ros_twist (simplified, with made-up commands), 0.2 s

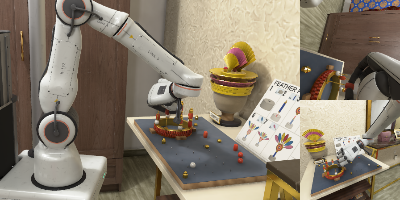R 399 321 124, 30 74 -60, -92 39 2, 2, tips 24 50 154, 25 82 157, 9 64 90, -14 60 80, -31 59 73. Camera 378 -963 527, -4 96 -27, 100 6 6

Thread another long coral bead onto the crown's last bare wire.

twist: {linear: {x: 0.002, y: -0.003, z: -0.089}, angular: {x: 0.00, y: 0.01, z: -0.03}}
gripper: {position: 0.000}
thumb: {thumb_x: 0.000, thumb_y: 0.000, thumb_z: 0.000}
index: {index_x: 0.000, index_y: 0.000, index_z: 0.000}
middle: {middle_x: 0.000, middle_y: 0.000, middle_z: 0.000}
ring: {ring_x: 0.000, ring_y: 0.000, ring_z: 0.000}
little: {little_x: 0.000, little_y: 0.000, little_z: 0.000}
